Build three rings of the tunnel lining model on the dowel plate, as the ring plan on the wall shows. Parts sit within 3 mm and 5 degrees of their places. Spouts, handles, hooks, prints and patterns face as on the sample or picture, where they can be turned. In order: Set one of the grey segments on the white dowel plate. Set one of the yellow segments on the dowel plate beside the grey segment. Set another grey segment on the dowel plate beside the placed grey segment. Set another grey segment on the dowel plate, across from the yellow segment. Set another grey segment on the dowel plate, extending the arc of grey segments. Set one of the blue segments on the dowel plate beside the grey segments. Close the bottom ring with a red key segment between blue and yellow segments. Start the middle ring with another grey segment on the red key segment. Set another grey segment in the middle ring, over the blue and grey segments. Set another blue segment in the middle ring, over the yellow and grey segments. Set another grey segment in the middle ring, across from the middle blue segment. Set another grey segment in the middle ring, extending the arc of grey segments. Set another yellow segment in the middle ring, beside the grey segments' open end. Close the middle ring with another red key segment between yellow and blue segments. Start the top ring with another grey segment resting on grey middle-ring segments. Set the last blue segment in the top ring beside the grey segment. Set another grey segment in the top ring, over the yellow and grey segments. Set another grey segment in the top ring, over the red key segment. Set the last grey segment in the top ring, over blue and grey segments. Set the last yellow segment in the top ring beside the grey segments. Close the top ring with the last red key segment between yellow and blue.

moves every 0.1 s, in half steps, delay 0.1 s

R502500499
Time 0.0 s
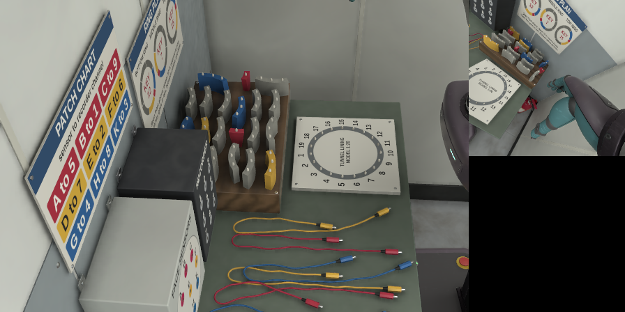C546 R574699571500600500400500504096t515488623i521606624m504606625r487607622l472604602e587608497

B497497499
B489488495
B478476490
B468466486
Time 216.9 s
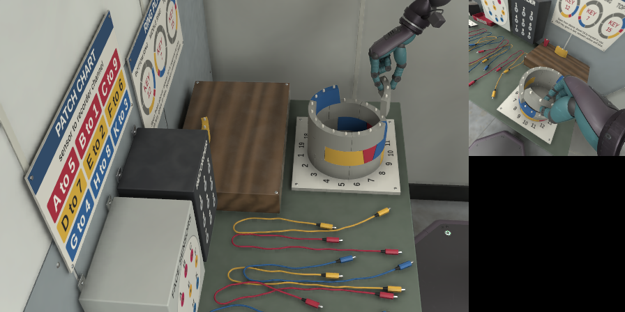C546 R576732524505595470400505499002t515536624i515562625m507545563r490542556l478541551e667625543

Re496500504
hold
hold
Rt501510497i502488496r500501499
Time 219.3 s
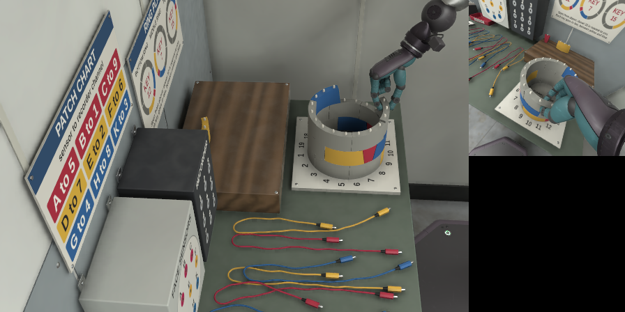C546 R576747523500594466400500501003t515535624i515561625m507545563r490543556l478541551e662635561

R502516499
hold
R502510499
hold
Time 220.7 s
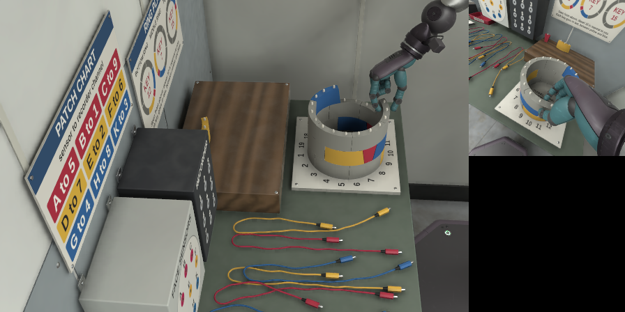C546 R576746523500594466400500501011t516529624i516566625m507544564r490543556l478541551e662634560

R413456501507498501500m499500503r500499503l500499503
R382476501510498502500m500500502r500498504l500500502
R369488503512498501500m500500502l500500502
R365494503513500503500
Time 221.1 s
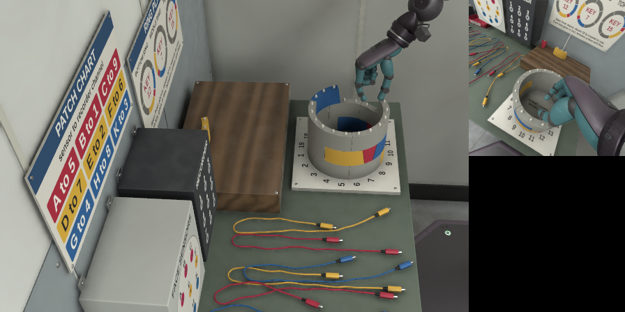C546 R565738524500595469400500501012t516527624i515567625m506543570r490540562l478539556e654628553

R365496503513500503500m500500502r500500502l501500502
R366498500513500503500m500500502
R366500500513500503500r500501501
R366502500513500503500m500501502l500500501
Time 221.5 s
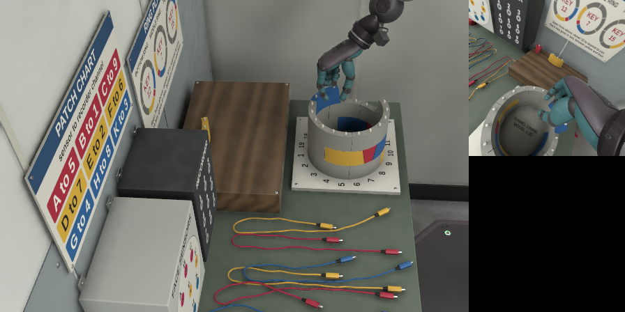C546 R545737525500597475400500500012t516527624i515567625m507542572r490539565l479539558e633627549

R367504502514500502500
R369506501514498502500
R369506501514498502500
R369508501513498503500
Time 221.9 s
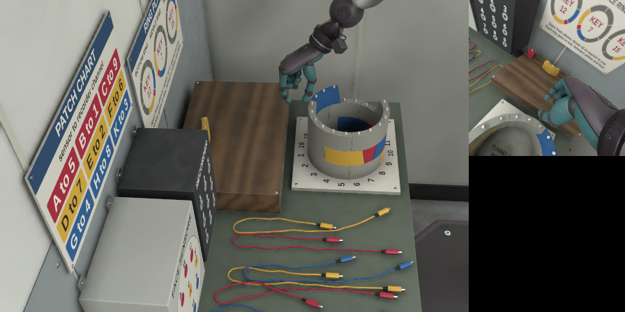C546 R520738526499598483400499500013t516527624i515567625m507543574r490540566l479539560e614630542

R369510501513500503500
R369512501513500503500
R369514501513500504500
R369514503513500504500
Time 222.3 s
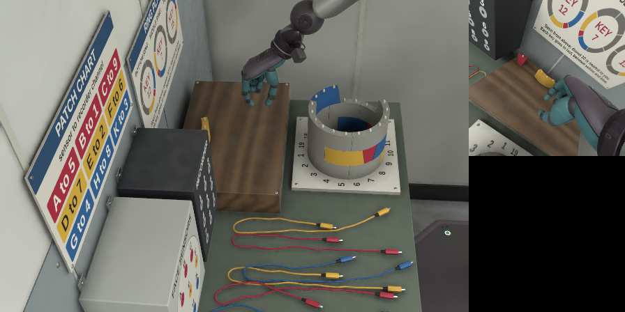C546 R497740526499599489400499499013t516527624i515567625m507543574r490540566l479539560e597637535

R372516504513500503500
R380518502513500503500
R394524502511500504500
R425530502508500503500
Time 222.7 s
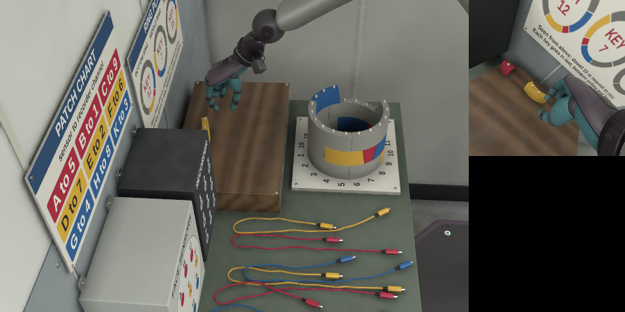C546 R476743527498600496400498499013t516527624i515567625m507543574r490540566l479539560e582650529

R457532504
R483528502
R496520502
hold
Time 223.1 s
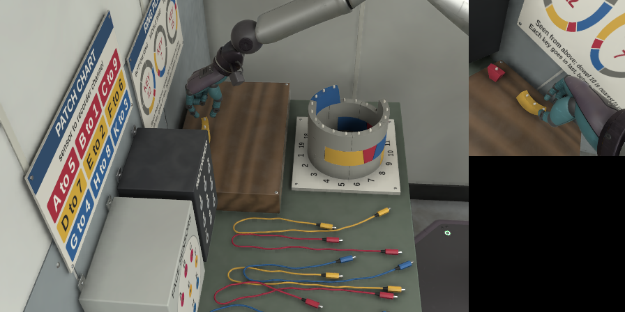C546 R466748527497600500400497498013t516527624i515567625m507543574r490540566l479539560e575660526

hold
hold
hold
hold
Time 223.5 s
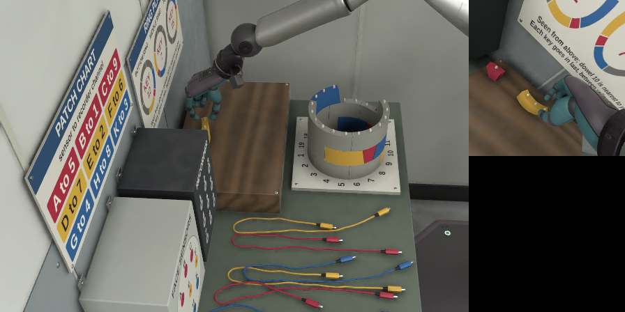C546 R465749527497600500400497498013t516527624i515567625m507543574r490540566l479539560e575660526

hold
hold
R504498503
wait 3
R502504499
R502514499
R504528498
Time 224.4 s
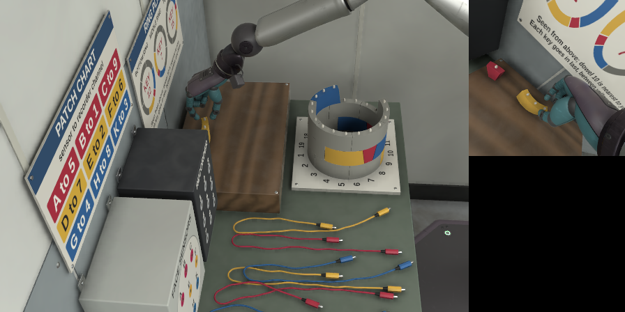C546 R466750528497600500400497498013t516527624i515567625m507543574r490540566l479539560e575660526

R503536501
R503536501
R503528501
R503516501
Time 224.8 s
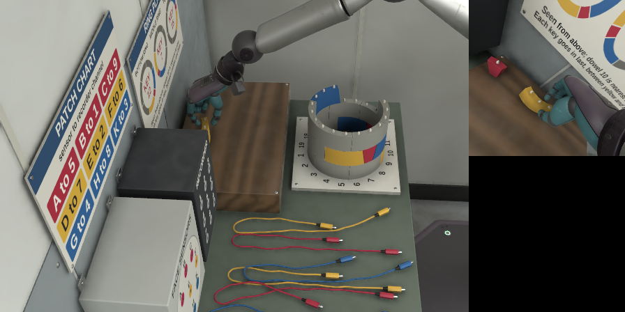C546 R466755527497600500400497498013t516527624i515567625m507543574r490540566l479539560e573663526

hold
hold
hold
Rt499505500i500496500
hold
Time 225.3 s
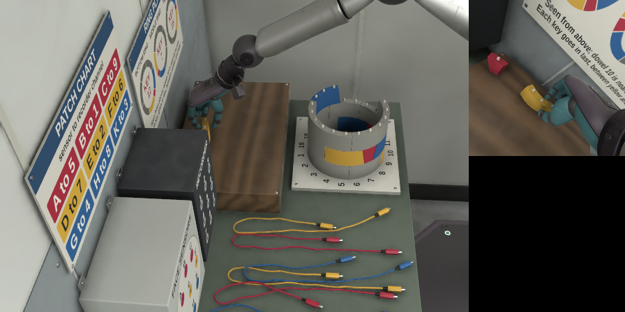C546 R466757527497600500400497498013t516527624i515567625m507543574r490540566l479539560e573664526

Rt499505500i500496500
Rt500505500i500495500
Rt500504500
Rt500505500i500499500
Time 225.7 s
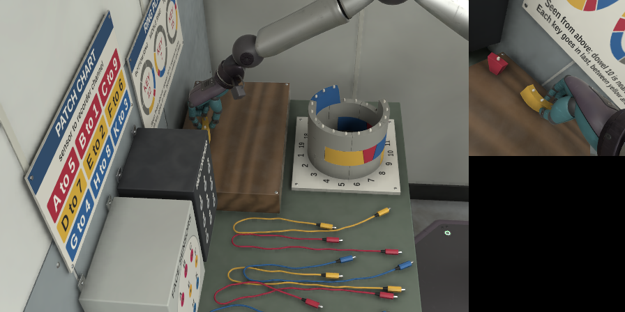C546 R466757527497600500400497498005t515533625i515563625m507543574r490540566l479539560e573664526

R502500499t501503499i501496499
Rt501508497i501492497m500500498r500500498l500501498
R502498499t501510496i502487496m500500497r500500497l501500497
R503488501m500500497l501500497
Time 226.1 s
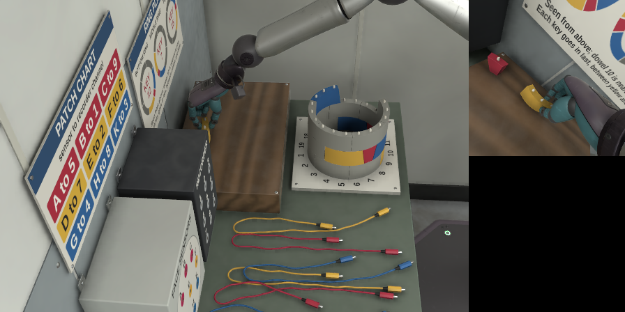C546 R466757527497600500400497498003t515534624i515562625m507543574r490540565l479539559e573664526

R505476502500498500500t501511497m500500497r500500497l501501497
R515454504500496500500m500500497r500500497l501500498
R532438506500490500500i502490497m500500497l500500498
R564432511498482501500m500500497r500500497l500500498
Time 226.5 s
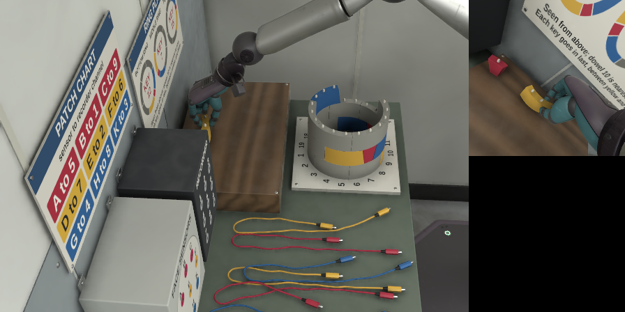C546 R466754527497600500400497498003t515534624i516560625m507544570r490540561l479540555e574662527

R595436515498474501500
R615442518498468501500m500500497r500501497l500501498
R623446518497464499500
R628450518497464499500m500500497l500501498
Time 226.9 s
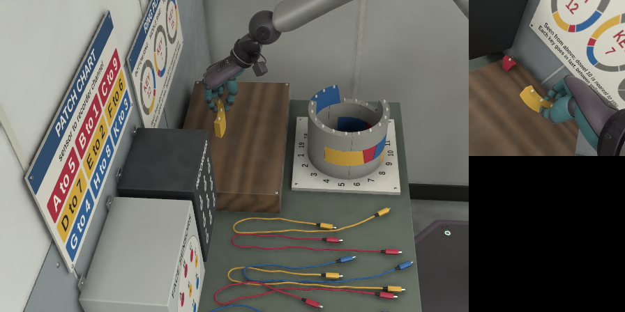C546 R479744530496600499401496486003t515534624i516561625m507544567r490540559l479540553e585650536

R631452519497462499500m500501498r499501499
R632456518497462499500
R631460519497462499500
R632466518496462497500m500501499r500501499l500501500
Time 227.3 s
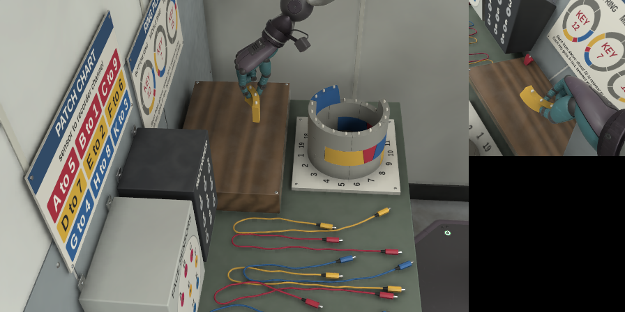C546 R499736533497600498406496466003t515534624i516561625m507544564r490541557l478541551e603642550

R633470520496462497500
R633472520496462497500
R636476521499462498500
R635480519499460498500
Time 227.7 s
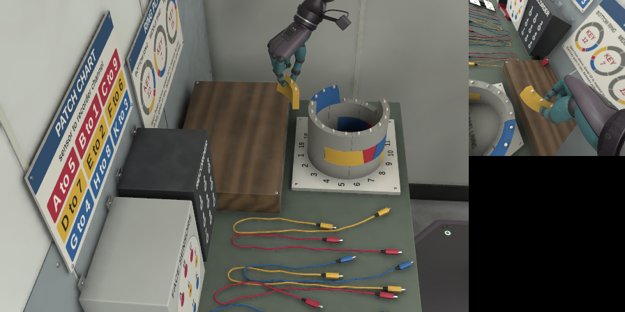C546 R521731536498600496415496447003t515534624i516561625m507545563r490542556l478542551e621638559

R637484518498460496500
R635490519496460497500
R635494519496462497500
R628500518496464497500
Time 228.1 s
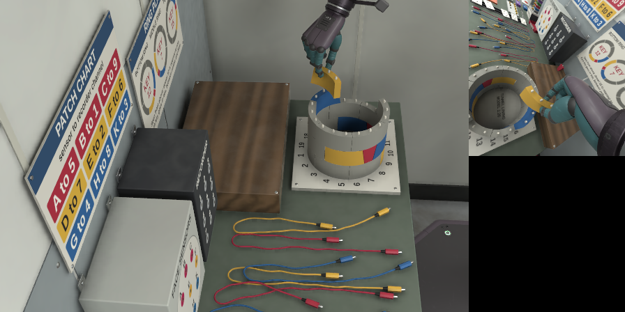C546 R543728539500600496429497429003t515534624i516561625m507545563r490542556l478542551e638637563

R614506517498468496500
R582518512499476498500
R550526506499486498500t502511496r500501499
R524526504
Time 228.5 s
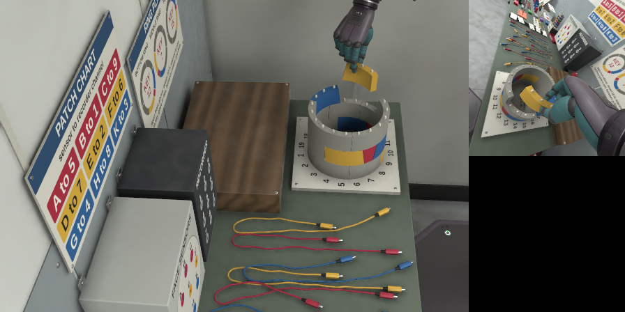C546 R560729542501600495442497419003t515534624i516561625m507545563r490542556l478542551e651637565

R509520500
hold
R502504499
hold
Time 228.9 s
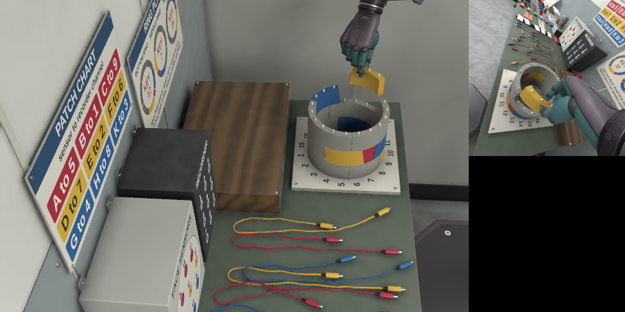C546 R565733543502600495446497416003t515535624i516561625m507545563r490543556l478542551e652639567

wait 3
R501498497
hold
hold
R499504498496500502500
R499510498495500503500
R501528497
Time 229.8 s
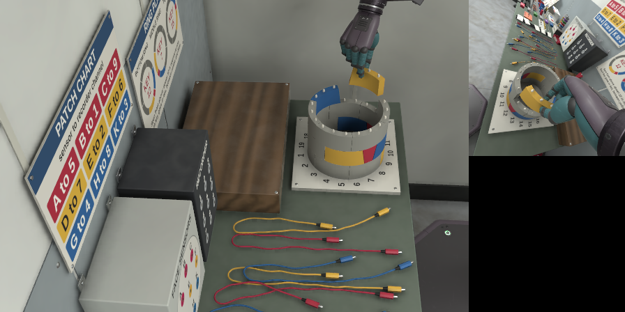C546 R564733542502600495446497416003t515535624i516561625m507545563r490543556l478542551e652639567

R504544496496502502500
R506554495
R506552495
R504544496
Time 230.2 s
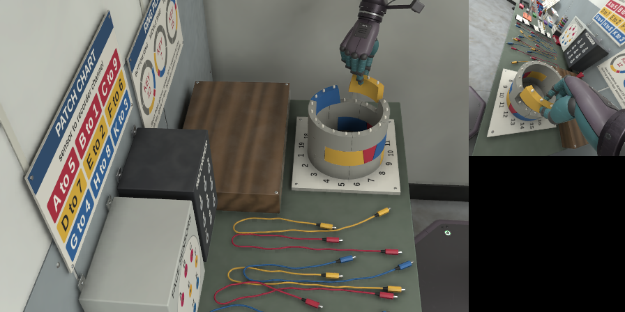C546 R564738542501600492445494417003t515535624i516561625m507545563r490543556l478542551e651643571

R505536497
R502528499
R502524499
R502520499
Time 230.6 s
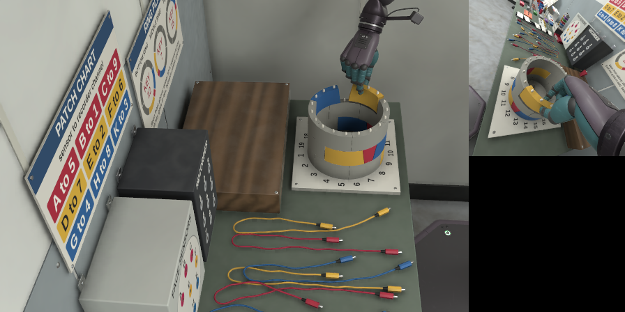C546 R565746542501600492445494417003t515535624i516561625m507545563r490543556l478542551e649646574

R502518499
R502514499
Rt503510497
hold
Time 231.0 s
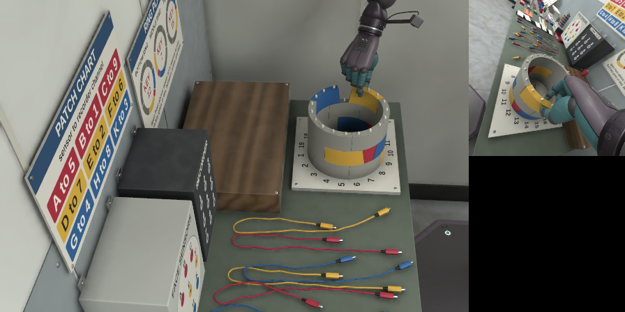C546 R565748542501600492445493417003t515535624i516560625m507545563r490543556l478542551e648648575

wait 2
R501506497t501508498i500492497
R501502497t500503499i500497499
Rt500499500i500501500
R502500499t500497500i500503500
R502490499t500496500i500505500
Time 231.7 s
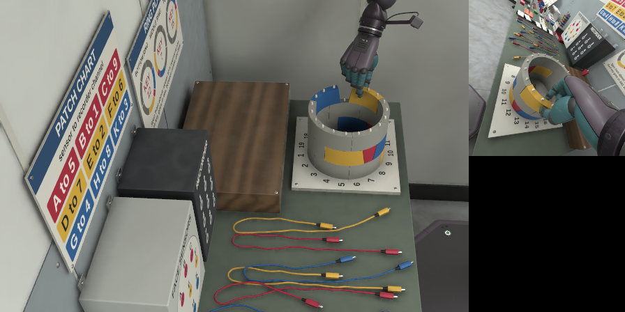C546 R565749542501600492445494417005t516533624i516561625m507545563r490543556l478542551e648648575

R501474497
R493450495500502500500m500500502r500499502l500499501
R479432490500504500500t500498500i500502500m500498506r500498504l500498503
R447438475499514498500t500498500m500498507l501498506
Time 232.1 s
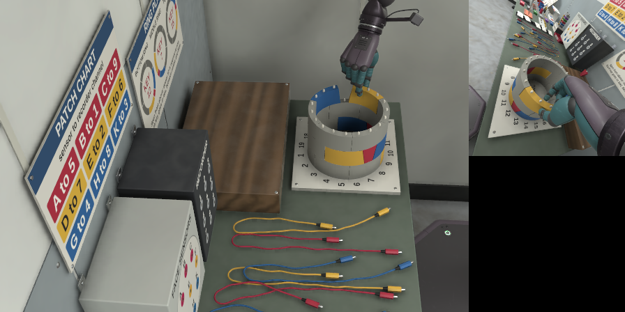C546 R565745541501600492445494417011t516529624i516566625m507545563r490543556l478542551e649646573

R414458458497522495500i499501500m499499507r500499506l500499504
R389480444496530493500m499500505l500500502
R378490440495532494500t500499501m500500503r500499504l500500502
R375494440496532496500m500500502r500500502
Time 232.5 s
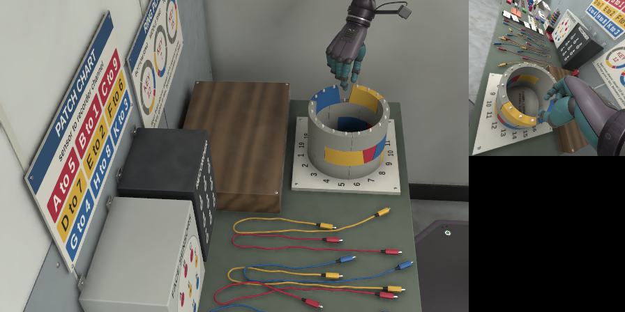C546 R553738536502600491436494423012t515528624i515567625m506543572r490541562l478540556e641641569

R374498440496534496500m500500502r500500502
R374500440496534496500r500500502l501500501
R375502438496534496500
R375502440496534497500l501500501
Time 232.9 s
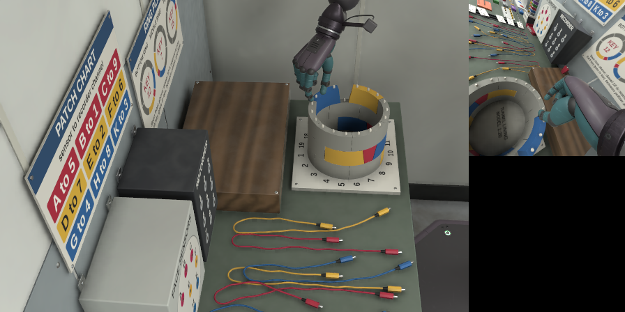C546 R532737526504599487423495437013t515527625i515567625m506543574r490540565l478540558e623641564

R375504440495534498500l500499501
R376506441495534498500
R376508441495534498500
R376508441495534498500
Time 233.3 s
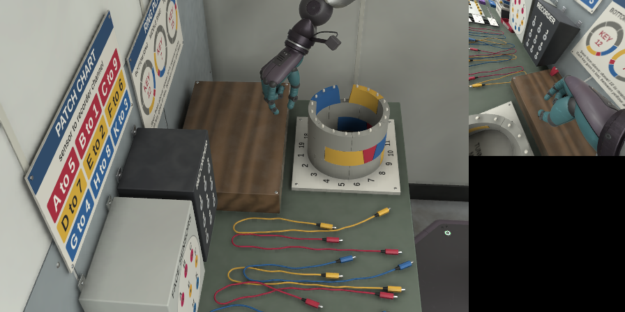C546 R511738516504599483412495453013t515527625i515567625m506543574r490540566l479539559e606643555

R375510440495534498500
R376512441495534498500
R376514441495534498500
R376514441495534498500
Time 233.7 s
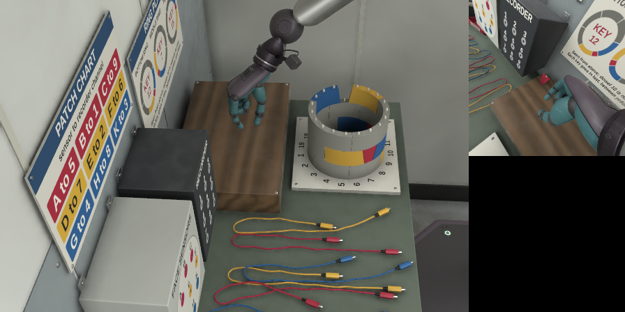C546 R490740506502598479405496470013t515527625i515567625m506543574r490540566l478539559e591647541

R379516442495532498500
R385518446494530501500
R397522451496528500500
R425530466496522502500
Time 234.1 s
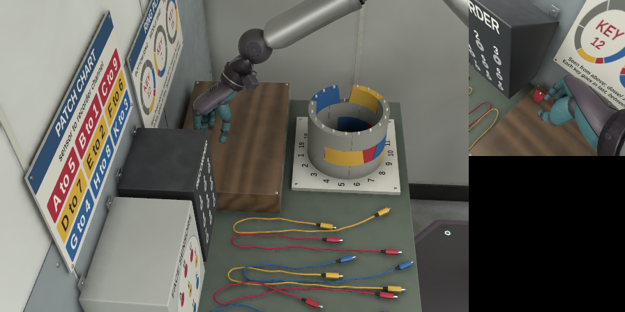C546 R470742497500597475401497488013t515527625i515567625m506543574r490540566l478539559e577656525

R456534480498514501500
R481532494
R496522500
hold
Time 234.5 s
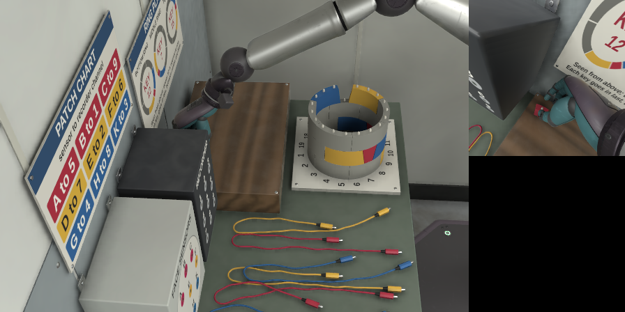C546 R460747491497597474400497498013t515527625i515567625m506543574r490540566l478539559e570665517

hold
hold
hold
hold
hold
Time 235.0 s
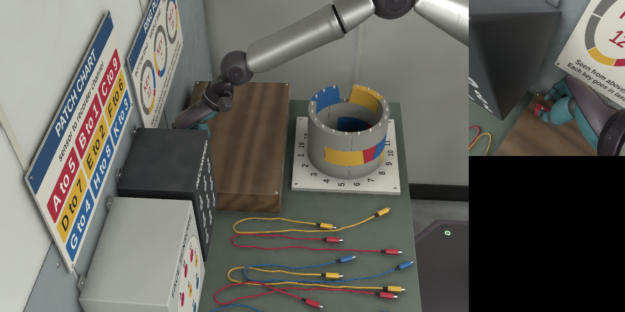C546 R459749492497597474400497498013t515527625i515567625m506543574r490540566l478539559e570666517

R503498505
hold
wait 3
R504506503500502500500
R502514504500504500500
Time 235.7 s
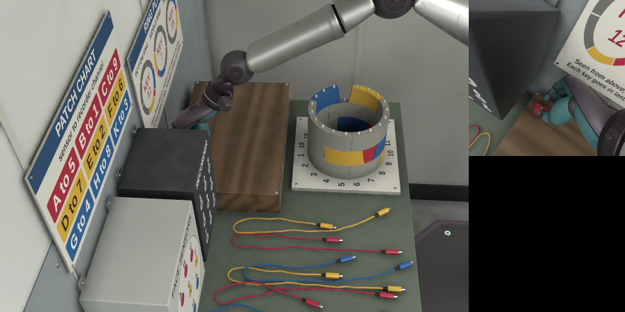C546 R459749492497597474400497498013t515527625i515567625m506543574r490540566l478539559e570666517

R502528504
R502538504
R502536504
R502530504
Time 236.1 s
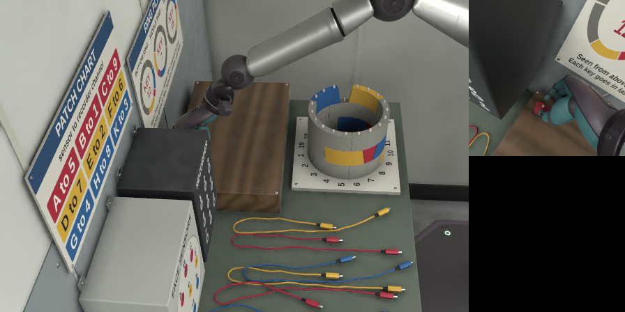C546 R459753493497597474400497500013t515527625i515567625m506543574r490540566l478539559e569668517

R503516501
R503508501
hold
R503500501
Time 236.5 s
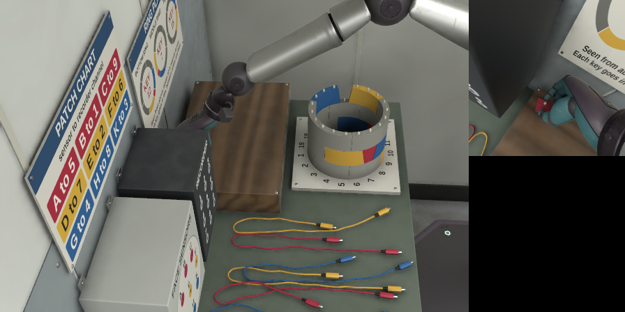C546 R459757493497597474400497500013t515527625i515567625m506543574r490540566l478539559e568670517

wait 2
Rt500506500i500496501
hold
Rt500506500i501495500
Rt500505500i501492500
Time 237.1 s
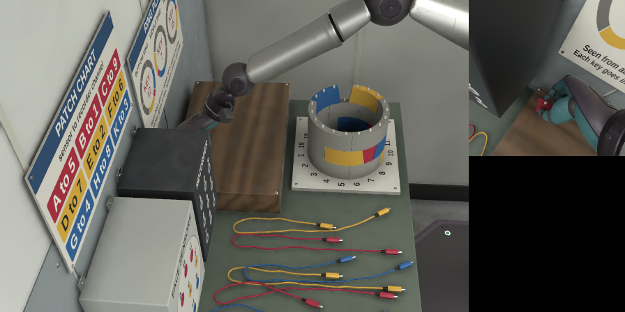C546 R459757493497597474400497500008t515531625i515565626m506543574r490540566l478539559e568670517

Rt500505500
Rt500502499i500498499
Rt500506498i500495498m500500499r500500499
Rt500511496i501491496m500500497r500500497l501501498
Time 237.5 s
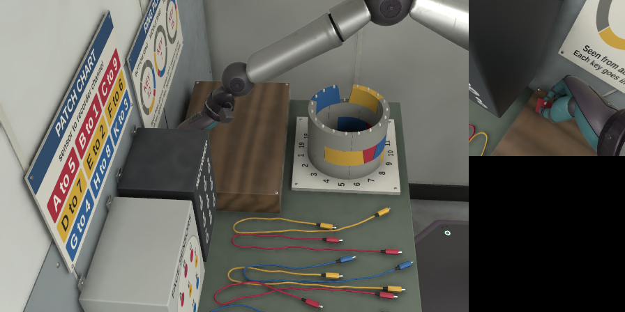C546 R459757493497597474400497500003t515533625i516561627m506543574r490540566l478539559e568670517

Rt501513496i502488496
Rt501512496m500500497r500500497l501501497
R503492501i502488496m500500497r500500497
R504482503m500500497r500500497l500500498
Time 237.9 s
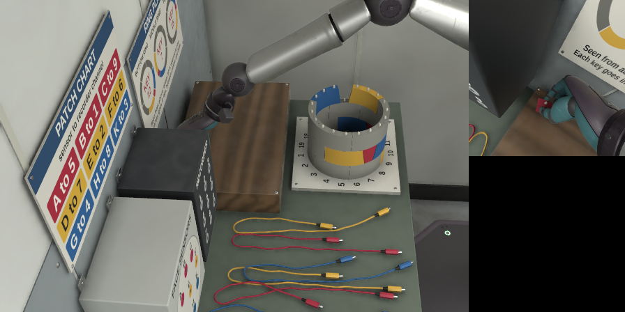C546 R459757493497597474400497500002t515535624i516560626m506543571r490540563l479540557e568670517

R515468508500506500500m500500497r500500497l500500498
R536460518500516500500
R560452530500528500500m500500497r500501497l500501498
R582450542500538500500
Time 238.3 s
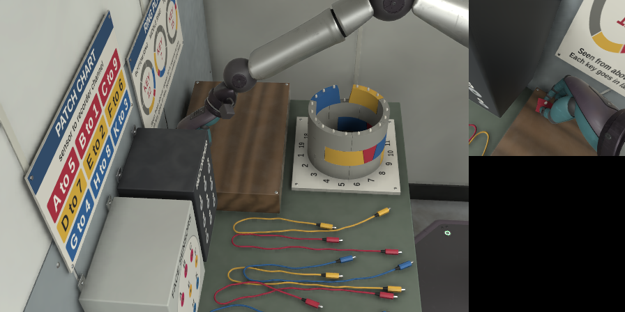C546 R461754494496597474400497503002t515535624i516560626m506544568r490540560l479540555e570665517

R595450551500544500500m500500497r500501498l500501498
R602452556500548500500
R605454557500548500500m500501498r499501498l500501498
R605456557500550500500
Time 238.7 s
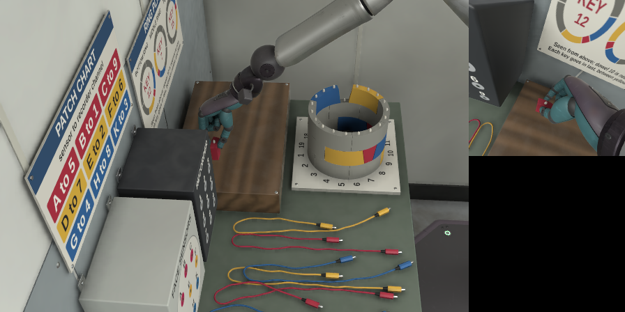C546 R475746501490597476403496526002t515535624i516560626m507544565r490541558l478541552e581647510

R604458555500550500500
R603460553500550500500
R601462554500548500500
R603464553501548497500
